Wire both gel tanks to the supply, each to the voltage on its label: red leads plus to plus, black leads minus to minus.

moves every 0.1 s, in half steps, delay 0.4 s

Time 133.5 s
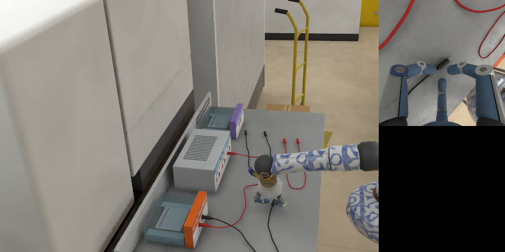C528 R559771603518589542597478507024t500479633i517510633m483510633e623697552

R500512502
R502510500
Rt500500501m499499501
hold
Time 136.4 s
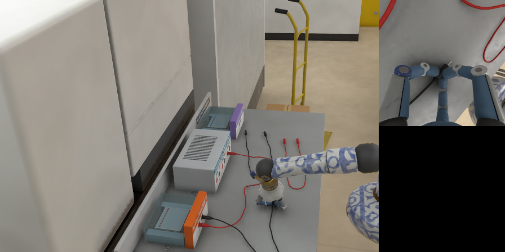C528 R560777606518589542597478506008t500486632i510505628m492508632e622699552

R500486500t500506495i501500500
hold
hold
hold
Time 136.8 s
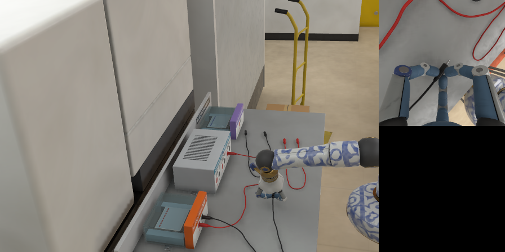C528 R560768606518589542597478506011t500486632i512508632m492507632e624694553

hold
hold
R497496522500490502500
R493492546500478506500
R492488570499464508500
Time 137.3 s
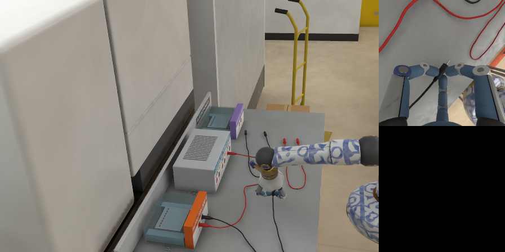C528 R560766606518589542597477506012t500485631i513508632m492507632e624694553

R488482585503454508500t500508495i499498499
R486480599509450511500t500509494i497498498m505489493
R485482607513446513500i496497498m506488492
R485488609509444513500
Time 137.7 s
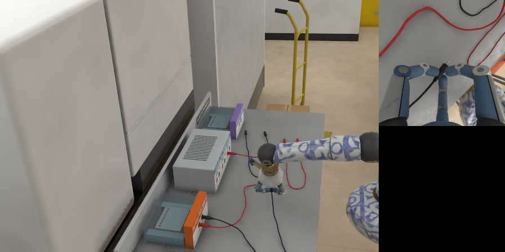C528 R559765613511590543596480517012t500485631i513508632m492507632e625691555

R485496613505442512500i499499500
R485506615503442514500
R485510609501444514500
R488508591501452514500e514456649
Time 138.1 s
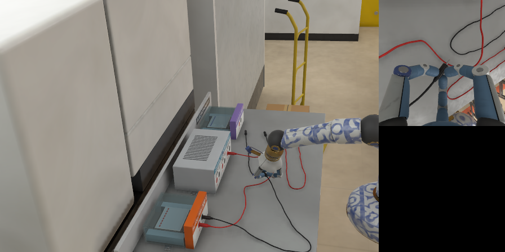C528 R555762635486587548584484552010t500485631i512507630m492507632e628681562

R489506573499462512500e518474629
R492506566499466508500t500509496i493496496m509492493e520486628
R492506568497466508500e524496628
R492506568495466510500e524506624
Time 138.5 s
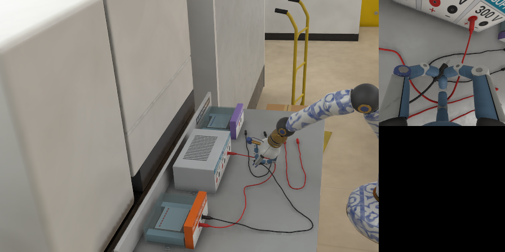C528 R552763659461584538557490582010t500485632i511507630m492507632e630667590

R490504569495466510500t500510494m510491491e521516614
R483506571495466510500t500508495i498499499m508491492e513526605
R469508574495464510500t500507496i500500501m507491493
R457510569495470508500t500506497i502502503m505492495
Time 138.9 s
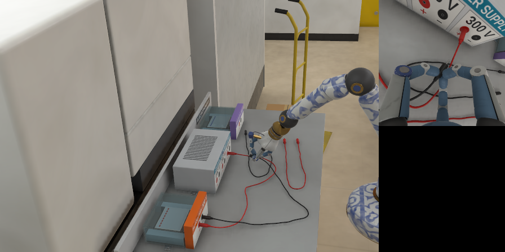C528 R550766673448581525534493594006t500486633i508505628m493508633e633663617

R453510545496482506500t500505497i503502503m504492495
R459506519t500504497i503503503m503493496
R478500507t500503498i504503503m502494497
Rt500502499m501495498
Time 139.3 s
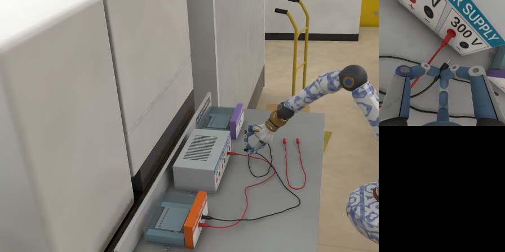C528 R545768688439579509510497599005t500487633i506503626m493509633e635669639

R500500500
Ri499500500
Ri501501501
Rt500503498i500500501m503495497
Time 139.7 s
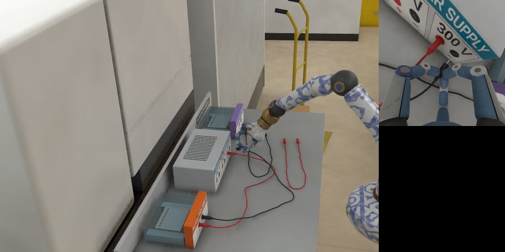C528 R538769693437578504505498600007t500487633i509505629m493509633e630676646

Rt500504497i500499500m504494496
Ri499499499m504494495
Rt500505497i498499499m505494495
Rt500506496i497499498m506493494
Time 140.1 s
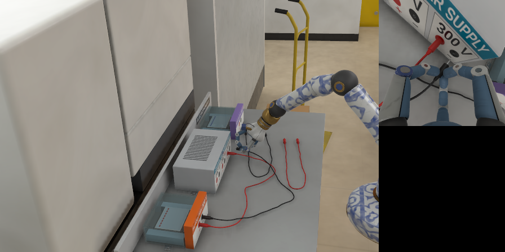C528 R538769693437578504505498600009t500486633i510506630m493509633e630676646

Rm507493494
hold
R498498500500502498500t500506496i499499500
R490494499498508494500m506492493
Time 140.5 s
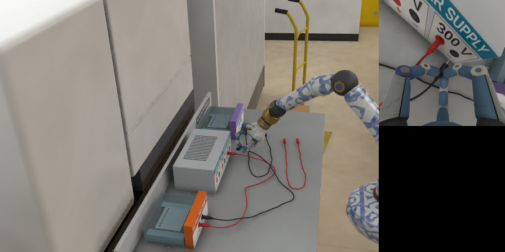C528 R538769693437578504505498600008t500486633i510506630m493509633e630676646

R484492501497510492500
R486494501498506494500
R490496503i500500501
R494498502
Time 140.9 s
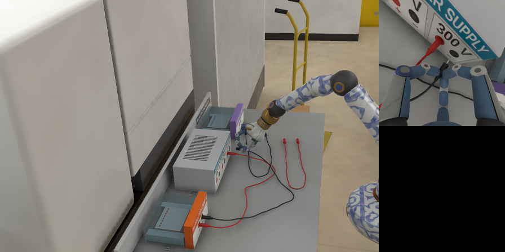C528 R538769693438578505505498600007t500487633i509505628m494509633e629676645

R496502502
R496504504
R496506504
R498506502500502502500t500507496i500501502m506491493
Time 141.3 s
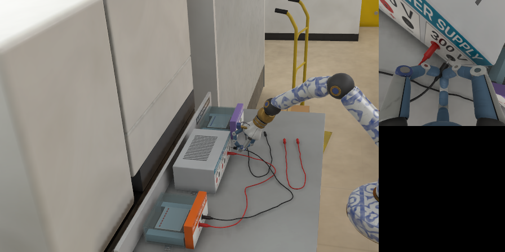C528 R535767693441581507510499599007t500487633i509505628m494509633e625678642

R498504502
R498502502502500502500t500508495i500500502m507490492
R496500502502500504500t500509494i499500501m509489490
Ri498500501
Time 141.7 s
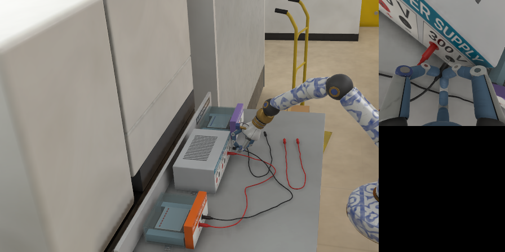C528 R534769694441581507510499599007t500487633i508505628m494509633e624679643

Ri499500501
Rt500509493m509489489
Ri500500502
hold
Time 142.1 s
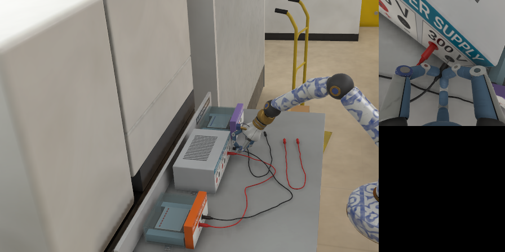C528 R534769694439579508511499599006t500487633i508505628m494509633e625679643

hold
hold
hold
R498498500t500510493i500501503m509488489
hold
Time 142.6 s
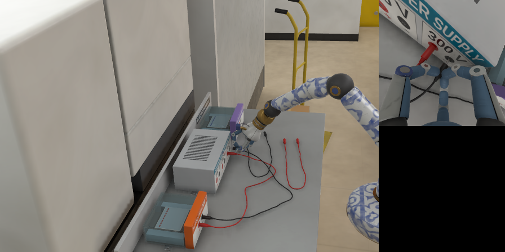C528 R533769694439579508511499599006t500487633i508504628m494509633e625679644

R496496500
hold
hold
Ri500501503m508487489
hold
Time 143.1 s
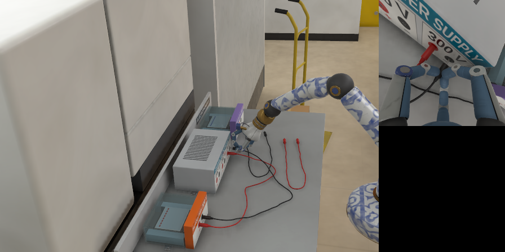C528 R533769694439579508511499599006t500487633i508504628m494509633e625678643

hold
hold
hold
R498498500
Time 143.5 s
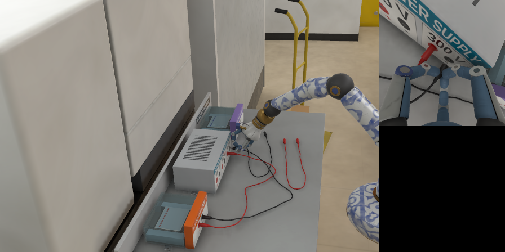C528 R533768694439579508511499599006t500486633i508505629m494509633e625678643

Rt500510492m508486488
R498498500
R496496498
hold
hold
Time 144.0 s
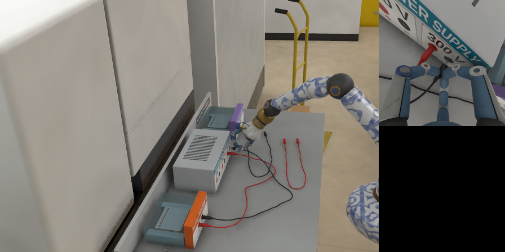C528 R533768694439579508511499599007t500486633i508505629m494509633e625678643

R498498500
hold
hold
R500500498
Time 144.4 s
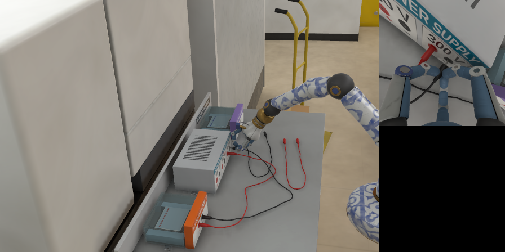C528 R533767694439579508511499599007t500486633i508505630m493509633e625678643

R502500498
R506500498t500510493i502501502m507487490
R508500499t500508494i503501503m506489492
R506500498
Ri502501502
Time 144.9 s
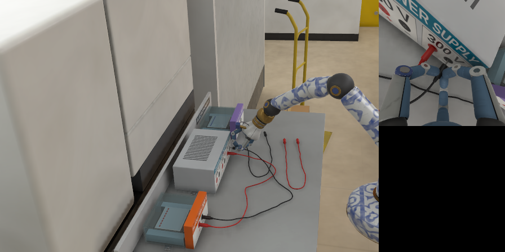C528 R533767694439579508511499599007t500486633i508505630m493509633e625678643

Rm506488491
hold
R500500500
R498504502502500504500
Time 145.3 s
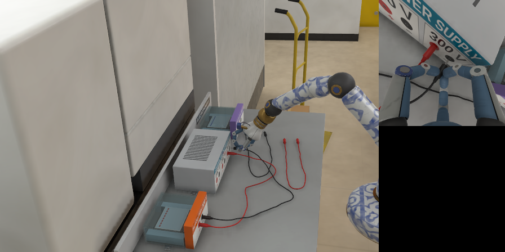C528 R534767693439579508511499599008t500486633i510506631m493509633e626677643

R498504502504502506500i499500500m506489492
R500502502504502504500
hold
hold
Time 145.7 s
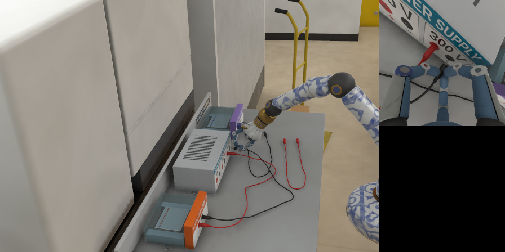C528 R534768693439579508511499599009t500486633i511506632m493509633e626677643

hold
R498500500
R496500502
Ri499499499
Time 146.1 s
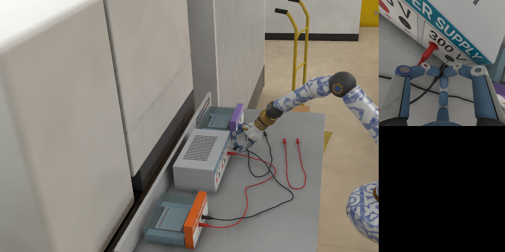C528 R534768694437577510512497599009t500486633i511506632m493509633e627677644

R498500502
R496500502
hold
R498500500
hold
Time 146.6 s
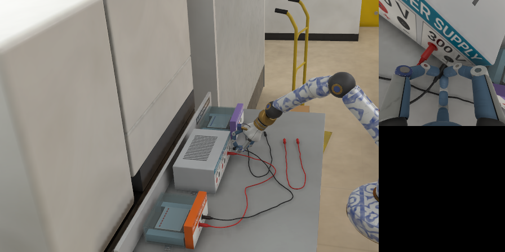C528 R534768694437577510512497599009t500486633i511506632m493509633e627677644

hold
R498498500500500502500t500511492i495497496m509487489
R498498500500500504500t500512491i493496494m510486487
R498498500502500504500i493496495
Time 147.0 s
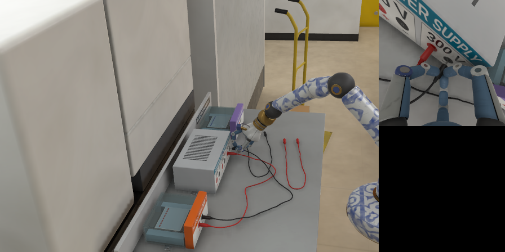C528 R533769694437577510512497599009t500486633i511506631m493509633e626678644

Ri497498499
R498498502502500504500t500513491m511485486
R496498502501500508500t500514489i497499500m513484484
R494498502501500510500t500516488i495498499m515483482
R492498501501500510500t500516487i495498498m515482481
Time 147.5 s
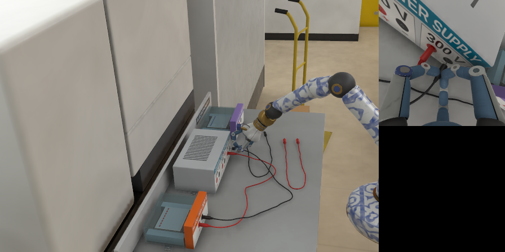C528 R533768694435576510512497599005t500486633i506503627m493509633e627678645

R494498504503502510500i495499499m515482480
R496498504503502510500t500515488i498500501m514483482
Rt499516487i497500500m515482480
Ri497500501
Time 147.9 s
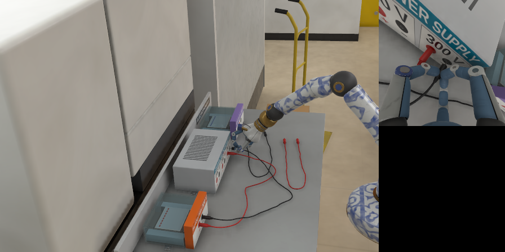C528 R532768694432572511512496599005t500486633i506503627m493509633e630678648

Rm516481479
Ri498500501m515481479
hold
hold
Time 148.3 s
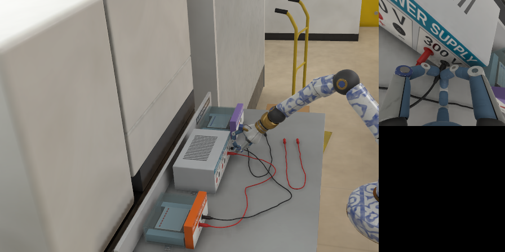C528 R531768695428568513513495599004t500486633i505502627m493509633e633679652

Rt499516486i499501502
Rt500512491m512486486
Rt500504498i499500501m504495497
R500500500t500499500i500500499m499500500
Rt500498500i501500499m499501500
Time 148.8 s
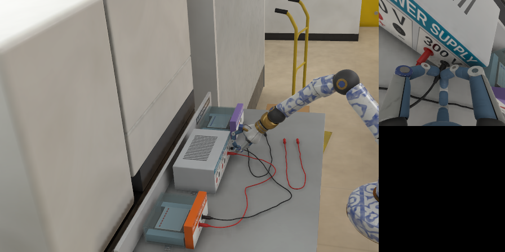C528 R531768695428568513513495599005t500486633i506502627m493509633e633679653

R502500498t500497500i502501499m498501500
R504500498t500497500i503502500m497501500
R506502498500498502500t500497500m496502500
R510504497504490506500
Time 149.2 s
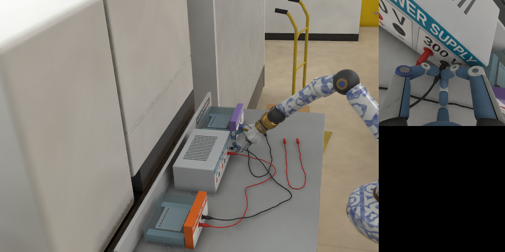C528 R531768695428568513513495599005t500486633i506503628m493509633e633679653

R514504495507480510500
R516502495509476513500i501500501
R516500497509478513500t500501500i503502503m497499500e551526553
R510498499503488508500i504503504m497498500e528516528
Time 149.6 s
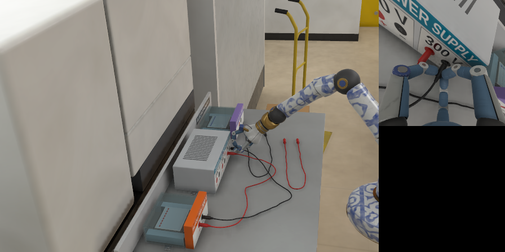C528 R531768694427567512512495599011t500483633i508504627m490511633e635679654

R502498498500496504500i504503503m497498499e509506509
Ri503502502m499498499
Ri502501502
R500500502t500504499i498499501m503497500
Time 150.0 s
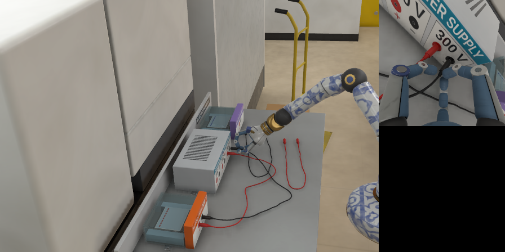C528 R535769693421561505498489599014t500482633i510505628m488511633e646683666

R498500502t500506499i497498501m504497500
R496500502502498500500i496498500
Rt500504500i496498500m504497500
R498500502t500504500i496498500m504498500
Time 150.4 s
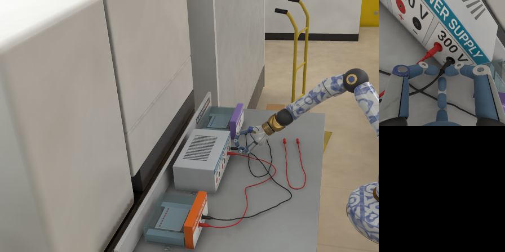C528 R535768693420559504496489599017t500483633i514508632m486509632e647684667

R498500502t500504500i498499500m504498500
Rt500504497i494497495m506497495
R496500502t500513490i483490485m517490484
Rt500520482i475486474m525485472
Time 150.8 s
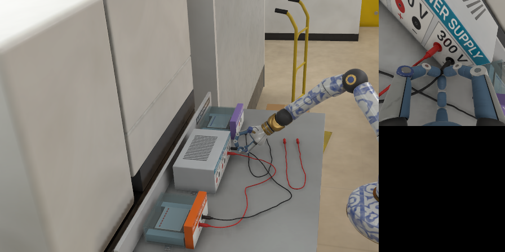C528 R534769693420559503495488599008t500488632i510506633m489506633e646684667

Rt500520484i478487479m525485474
R496500502t500521482i479488479m527484471
hold
Rm527484470
